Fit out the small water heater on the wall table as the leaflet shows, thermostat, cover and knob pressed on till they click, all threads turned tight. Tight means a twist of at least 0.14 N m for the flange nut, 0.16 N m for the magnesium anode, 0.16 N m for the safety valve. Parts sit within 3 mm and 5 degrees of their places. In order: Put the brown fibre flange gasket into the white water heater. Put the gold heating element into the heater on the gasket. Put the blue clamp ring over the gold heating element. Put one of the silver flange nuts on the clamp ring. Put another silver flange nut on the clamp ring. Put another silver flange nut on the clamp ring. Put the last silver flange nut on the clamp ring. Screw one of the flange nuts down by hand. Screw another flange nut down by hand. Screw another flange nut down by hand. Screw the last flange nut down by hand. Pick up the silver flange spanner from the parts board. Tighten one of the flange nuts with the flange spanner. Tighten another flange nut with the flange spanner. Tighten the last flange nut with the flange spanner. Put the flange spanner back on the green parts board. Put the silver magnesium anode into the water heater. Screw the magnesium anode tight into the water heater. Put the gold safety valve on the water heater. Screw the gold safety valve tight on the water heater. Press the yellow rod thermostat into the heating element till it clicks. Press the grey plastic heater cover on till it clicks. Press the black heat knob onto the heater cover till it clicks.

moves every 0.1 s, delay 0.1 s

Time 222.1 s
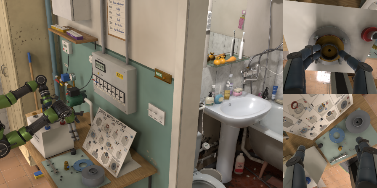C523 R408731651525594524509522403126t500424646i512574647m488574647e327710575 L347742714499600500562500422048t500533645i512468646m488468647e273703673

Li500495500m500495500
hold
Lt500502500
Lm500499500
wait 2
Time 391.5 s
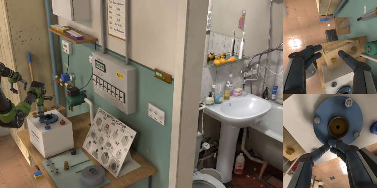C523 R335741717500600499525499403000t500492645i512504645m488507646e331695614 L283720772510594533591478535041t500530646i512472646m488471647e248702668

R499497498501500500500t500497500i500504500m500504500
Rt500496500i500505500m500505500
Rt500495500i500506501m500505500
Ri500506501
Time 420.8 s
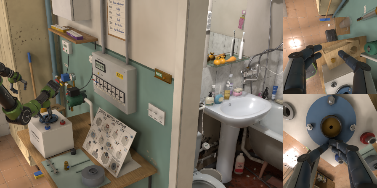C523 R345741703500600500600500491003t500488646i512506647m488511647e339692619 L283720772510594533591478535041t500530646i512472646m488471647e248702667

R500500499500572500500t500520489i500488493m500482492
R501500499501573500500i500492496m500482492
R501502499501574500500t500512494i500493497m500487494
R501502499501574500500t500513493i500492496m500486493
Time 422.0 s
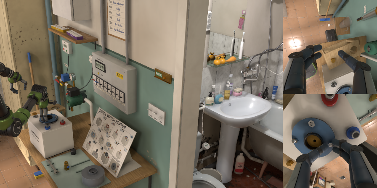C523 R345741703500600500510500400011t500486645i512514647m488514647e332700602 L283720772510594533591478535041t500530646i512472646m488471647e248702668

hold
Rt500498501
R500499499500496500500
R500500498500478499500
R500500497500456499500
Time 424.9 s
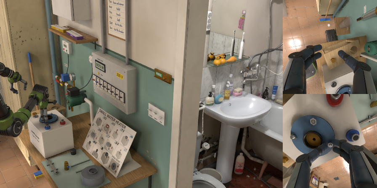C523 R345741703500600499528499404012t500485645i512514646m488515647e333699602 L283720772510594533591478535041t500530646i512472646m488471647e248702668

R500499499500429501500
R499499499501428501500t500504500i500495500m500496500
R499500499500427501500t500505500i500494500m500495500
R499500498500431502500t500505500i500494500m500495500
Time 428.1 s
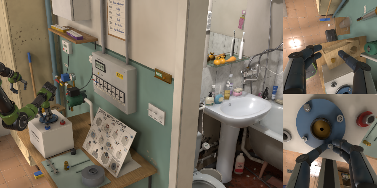C523 R345741703501600500591499460011t500485646i512513647m488513647e337696611 L283720772510594533591478535041t500530646i512472646m488471647e248702668

R499500498500451502500i500494500m500495500
R500500498499478501500t500501499i500494500m500500499
R500501499499514500500
R501501499500543500500t500506497i500497498m500496498
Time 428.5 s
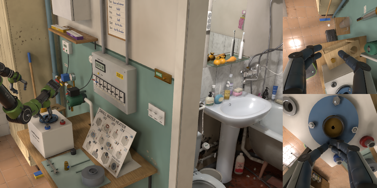C523 R345741703500600500600500508004t500488646i512507647m488511647e340691621 L283720772510594533591478535041t500530646i512472646m488471647e248702667

R500500499500562500500t500514494i500493496m500490497
R500500499500570500500t500521490i500489493m500483494
R501500499500573500500t500522489i500488494m500481492
R501501498501574500500t500519491i500493497
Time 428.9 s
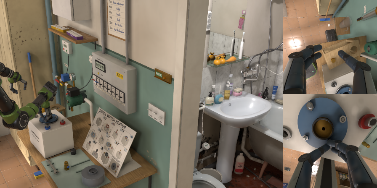C523 R345741703500600499585499447000t500495643i512501643m488509646e337695613 L283720772510594533591478535041t500530646i512472646m488471647e248702667

R502502499501574500500t500514493i500493496m500486493
R501502498502570500500
R501501498502550499500t500508496i500497498m500490495
R500500498502527499500t500498501i500506502m500499499
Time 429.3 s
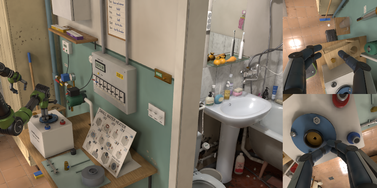C523 R345741704500600499522499402000t500496642i512501643m488508646e333699604 L283720772510594533591478535041t500530646i512472646m488471647e248702668

R499499498501508499500t500490503i500512503m500505500
R499498498500496500500t500488503i500512503m500506500
R499499498500476500500t500488503m500508501
R500499499500455500500t500493502m500504501
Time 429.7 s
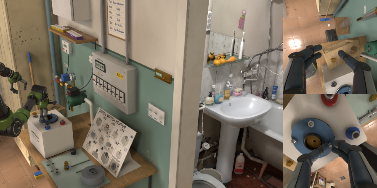C523 R345741703500600500511500401008t500487645i512511646m488512646e332700602 L283720772510594533591478535041t500530646i512472646m488471647e248702668

R500499499500439500500t500497501m500501501
R500498500501431501500
R499499499501428501500m500499500
R499499499501427501500t500505500i500497501m500495500
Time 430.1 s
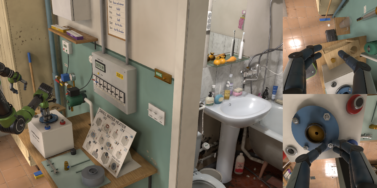C523 R345741703501600499568499427014t500483646i512514646m488514647e335698606 L283720772510594533591478535041t500530646i512472646m488471647e248702668

R499500498500427501500t500506500i500496501m500494500
R499500498500432501500t500506499i500495500
R499500498499452502500t500507499i500494499m500494499
R499500498499478502500t500501499i500494499m500499499
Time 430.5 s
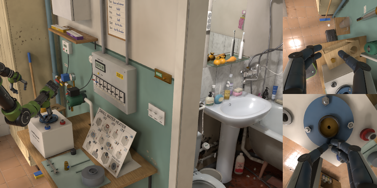C523 R345741703501600501600499496005t500488646i512510647m488510647e339693617 L283720772510594533591478535041t500530646i512472646m488471647e248702667

R500501499499513501500t500504498i500497499m500496498
R500501500500542500500t500512494i500492496m500489495
R500501499500562499500t500519490i500488494m500483493
R500500499500571499500t500520489i500487493m500482492
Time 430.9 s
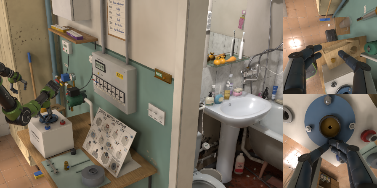C523 R345742703500600500599500483000t500491645i512505645m488509647e339692618 L283720772510594533591478535041t500530646i512472646m488471647e248702667

R501500499500574500500t500518491i500490495m500484493
R501501499501574500500t500511495i500494497m500488494
R501501499501574500500i500493497
R501501499502570500500t500511494
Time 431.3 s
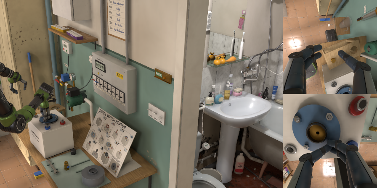C523 R345741703500600498557498418000t500496642i512502644m488506646e335697608 L283720772510594533591478535041t500530646i512472646m488471647e248702668

R500500498502550500500t500506497i500497498m500492496
R499499498502527500500t500497501i500506501m500501499
R499498498501508500500t500490503i500512503m500507501
R499498498500500499500t500488503i500513503m500509501
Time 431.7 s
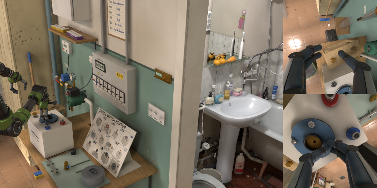C523 R346741703500600500508500400000t500495642i512504644m488506645e332700602 L283720772510594533591478535041t500530646i512472646m488471647e248702668

R499498498500498499500t500490503m500509502
hold
Ri500501500m500501500
hold
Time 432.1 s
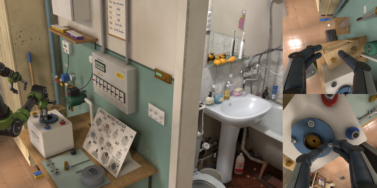C523 R345741703500600500510500400012t500486645i512515646m488515647e332700602 L283720772510594533591478535041t500530646i512472646m488471647e248702668

hold
R500500499500478501500
R500500499500456501500t500497501
R500500499500438501500
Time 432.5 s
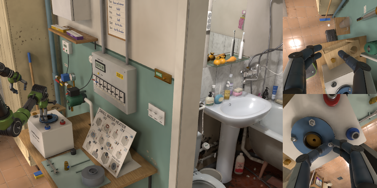C523 R345741703500600499520499402012t500485645i512514646m488514647e332700602 L283720772510594533591478535041t500530646i512472646m488471647e248702668

R500499499501431501500t500498501
R500499499501428501500t500501500
R499500499501427501500t500505499i500497500m500496500
R499500499501427501500t500506499i500496500m500495500
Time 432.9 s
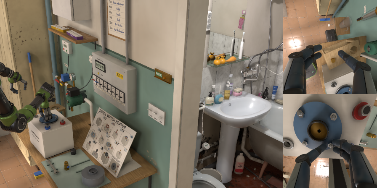C523 R345741703501600499582499442014t500484646i512514646m488514646e336697609 L283720772510594533591478535041t500530646i512472646m488471647e248702668

R499501498500431502500t500506500i500496500
R499500498500452502500t500505500i500496500m500495500
R499500498500478501500t500499500i500496500m500501500
R500501498500514500500i500496501m500501500
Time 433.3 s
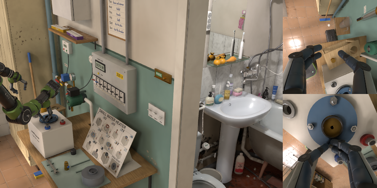C523 R345741703500600500600500506004t500489646i512510646m488511647e339691620 L283720772510594533591478535041t500530646i512472646m488471647e248702667

R501501499499543500500i500495500
R501501499499562500500t500505499i500498499m500496499
R500500499500570500500t500513495i500494496m500490496
R500500499500573500500t500520490i500490494m500483493
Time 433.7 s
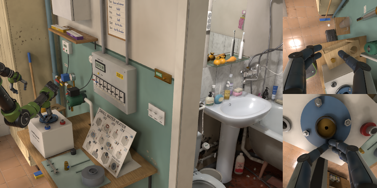C523 R345742703500600499593499464003t500488645i512505646m488512647e338693616 L283720772510594533591478535041t500530646i512472646m488471647e248702667

R500500499501574500500t500521489i500489494m500481491
R501501498501574500500t500517491i500494497m500482492
R502501498502570499500t500511494i500493497m500492496
R501500498502550500500t500506497i500498499m500498499
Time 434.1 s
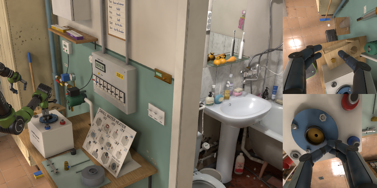C523 R345741704500600499539499408000t500496642i512502643m488502643e334698605 L283720772511594533591478535041t500530646i512472646m488471647e248702668

R500499498502527500500t500496502i500506502m500506502
R500498498501508500500t500489503i500512503m500511503
R499498498500496499500t500489504m500511503
R499498498500476499500t500490503i500509502
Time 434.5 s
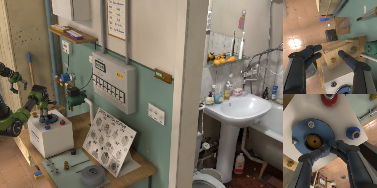C523 R346741703499600500508500400000t500491644i512507645m488508645e332700602 L283720772510594533591478535041t500530646i512472646m488471647e248702668

R499499498500455500500t500496501i500506501
R500499499500439500500i500502500
R500499499501431501500i500501500
R500499499501428501500
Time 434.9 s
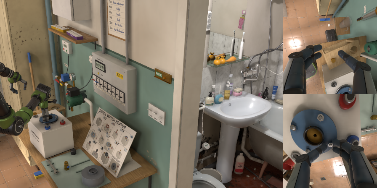C523 R345741703501600499553499415013t500485645i512514646m488514647e334699604 L283720772510594533591478535041t500530646i512472646m488471647e248702668

R499499499501428501500t500504500i500497500m500496500
R499500499501428501500t500505500i500496500m500495500
R499500498500431501500t500505500m500495500
R499500498500451502500t500505500i500496500m500494500
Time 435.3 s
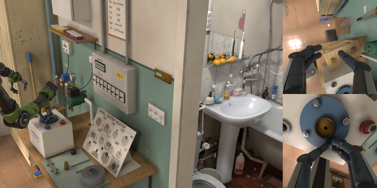C523 R345741703501600500598499478007t500488646i512512646m488511647e338694614 L283720772510594533591478535041t500530646i512472646m488471647e248702668

R499500498499478501500t500499500i500496501m500500499
R500501499499514501500i500496501
R501501500499543500500i500495500m500501499
R501501500500562500500t500506498i500497498m500495499
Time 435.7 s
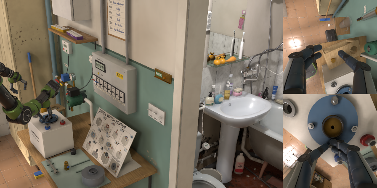C523 R345742703500600500600500499004t500488646i512508647m488511646e339691620 L283720772510594533591478535041t500530646i512472646m488471647e248702667

R500500499500570500500t500514494i500493495m500489496
R500500499500573500500t500521490i500489494m500482493
R500500499501574500500t500521489i500489494m500481491
R501501499501574499500t500514493i500493497m500485494
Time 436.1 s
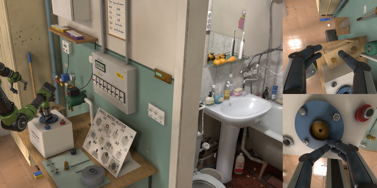C523 R345741703500600498572499431000t500496642i512502643m488508646e336696610 L283720772511594533591478535041t500530646i512472646m488471647e248702667

R501501499502570499500
R500500499502550500500t500507497i500497499m500491496
R499500499502527500500t500497501i500506502m500499499
R499499499501508500500t500490503i500511503m500505500
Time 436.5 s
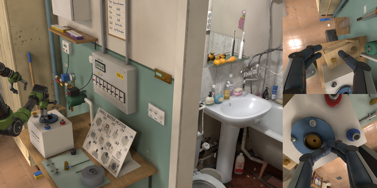C523 R345741703500600499512499401000t500496642i512502644m488508646e332699603 L283720772510594533591478535041t500530646i512472646m488471647e248702668

R499498499500500500500t500489503i500512503m500506501
R499498498500498500500t500490503i500512503m500507501
Rt500496501i500509502m500504501
Rt500496501i500504501m500501500
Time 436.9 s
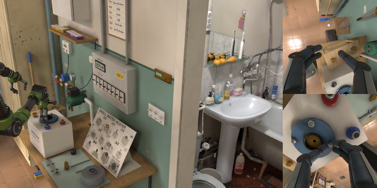C523 R345741703499600500510500400010t500487645i512514647m488514647e332700602 L283720772510594533591478535041t500530646i512472646m488471647e248702668

Rt500496501i500500499
Ri500498500
Rt500496501
R500499500500488499500i500499500
R500499499500467499500t500496501
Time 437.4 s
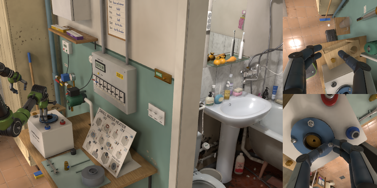C523 R345741703499600500510500401011t500486645i512515647m488514647e332700602 L283720772510594533591478535041t500530646i512472646m488471647e248702668

R500499499500447499500t500496501
R500499499501434500500t500496501
R500499499501429501500t500498501
R500499499501428502500t500501500
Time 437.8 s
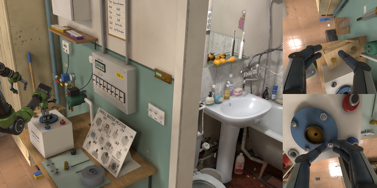C523 R345741703502600499561498421015t500482646i512514647m488514647e334698605 L283720772510594533591478535041t500530646i512472646m488471647e248702668

R500499499500427502500t500507499i500495500m500495500
R499500498500427501500t500507499
R499500498500440501500t500506499i500495500m500495500
R498500498t500503500i500495500m500494500
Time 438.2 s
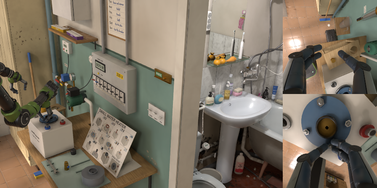C523 R345741703502600501599498488006t500487646i512510647m488511647e338693616 L283720772510594533591478535041t500530646i512472646m488471647e248702668

R499500499499496501500t500499500i500495500m500499500
R500500499500529501500t500501500i500499500m500498499
R500501499500554500500t500506497i500497498m500495497
R500500499500567500500m500494497
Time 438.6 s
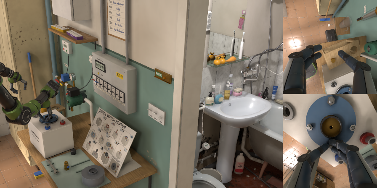C523 R345741703501600500600499491003t500488646i512507647m488510647e339691619 L283720772510594533591478535041t500530646i512472646m488471647e248702667

R500500499501572500500t500507498i500497499m500494498
R500500500501574501500t500505499i500499500
R500500499502574500500
R501500499502574500500i500498499
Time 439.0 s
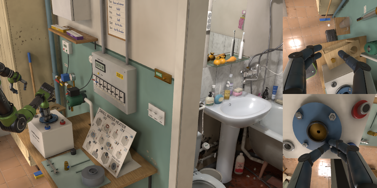C523 R345742703501600499564498424000t500490645i512506646m488509646e336697608 L283720772510594533591478535041t500530646i512472646m488471647e248702668

R500499499502561500500t500502499i500499499m500498499
Rt500500499i500500501m500501500
R499498499502516500500t500498500i500502500m500502500
R499497499501502499500t500497500i500503500m500503500
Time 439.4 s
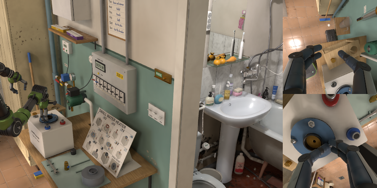C523 R346741703500600500509500400000t500490645i512505646m488509647e332700602 L283720772510594533591478535041t500530646i512472646m488471647e248702668

R499497499500486499500t500496500i500505500m500504500
R499498498500465500500
R499499498500446500500
R500499499500434500500i500504500
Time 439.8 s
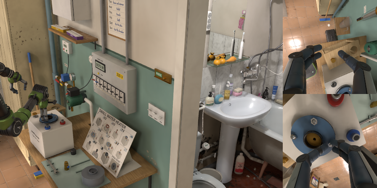C523 R345741703501600499528499404008t500486645i512510646m488513647e332699602 L283720772510594533591478535041t500530646i512472646m488471647e248702668

R500499499500429501500
R500499499501428501500i500503501
R500499499500427502500t500503501i500497501m500495500
R499500498500427501500
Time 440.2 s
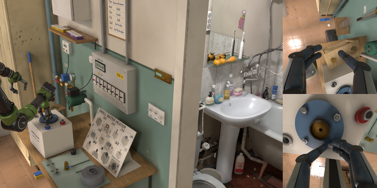C523 R345741703502600500587499451011t500486645i512513646m488513647e336696610 L283720772510594533591478535041t500530646i512472646m488471647e248702668

R499500498500440501500t500504500i500495500m500495500
Rt500505500i500494500m500495500
R499500499500496501500t500501500i500494500m500494500
R500501500499530500500t500504498i500497498m500496498
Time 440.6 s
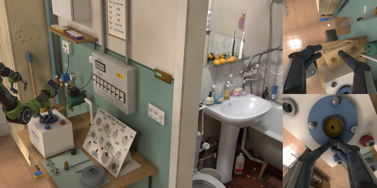C523 R345741703501600501600499508002t500489646i512508647m488509647e339691620 L283720772510594533591478535041t500530646i512472646m488471647e248702667

R500501500500554500500t500505497i500498498m500495497
R500501500500567500500t500508497i500496498m500493497
R500501499501573500500m500493498
R500500499501574501500
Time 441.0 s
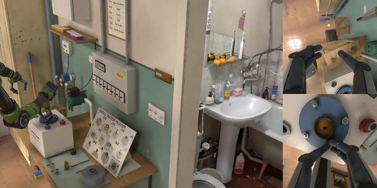C523 R345741703501600499590499456000t500491645i512504645m488508647e338694614 L283720772510594533591478535041t500530646i512472646m488471647e248702667

R500501499501575500500
R500501499501575500500i500499500
R500501499502562500500t500503499i500501500m500496498
R499500499t500499500i500505501m500501499
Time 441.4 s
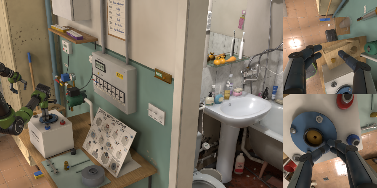C523 R345741703501600498530498405000t500493645i512502645m488507647e333699605 L283720772510594533591478535041t500530646i512472646m488471647e248702668

R499499499502517500500t500494501i500510502m500505500
R498498499501503500500t500493501i500511502m500507500
R498497498501499500500t500493501i500512502
Ri500508501
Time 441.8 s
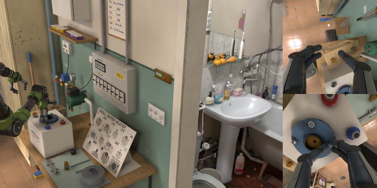C523 R345741704500600499509499400006t500488645i512511646m488512646e332700602 L283720772510594533591478535041t500530646i512472646m488471647e248702668

R500498499i500503500
Rt500497500i500499500
hold
Rt500497501
R500500499500496500500t500497501
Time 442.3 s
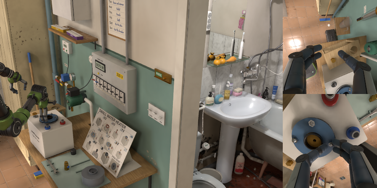C523 R345741703500600500510500400011t500486645i512514647m488514646e332700602 L283720772510594533591478535041t500530646i512472646m488471647e248702668

R501500498500478500500
R501500498500456500500
R501500498500439500500t500497501
R500499499500431501500
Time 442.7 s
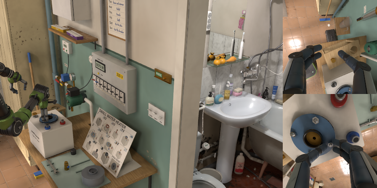C523 R345741703501600499536499407013t500484645i512514647m488514646e333699603 L283720772510594533591478535041t500530646i512472646m488471647e248702668

R499499499500429501500t500500501
R499499499500428501500t500504500i500496500m500496500
R499500498500428502500t500506500i500495500m500495500
R499501498500431502500t500507499i500495500
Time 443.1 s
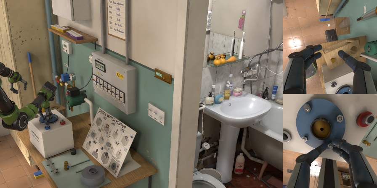C523 R345741703502600500591498460011t500485646i512512647m488513647e337696611 L283720772510594533591478535041t500530646i512472646m488471647e248702668

R499501498500451502500t500506500i500494500m500495500
R499500498500478501500t500501500i500495500m500500501
R500501498500514500500t500505498i500497499m500497499
R501501499500543500500t500506497i500498498m500495498
